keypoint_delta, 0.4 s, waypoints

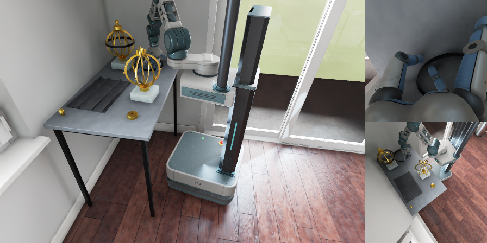R -181 680 1476, 1 100 0, -55 0 83, 23, tips 0 -21 157, 124 0 138, 0 21 157, -124 0 138. Base. Camera 1457, 1 62 78, 100 -2 0

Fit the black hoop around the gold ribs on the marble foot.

R500502500493500510506500490t500508500i500500500m500494500r500500500 B500500500
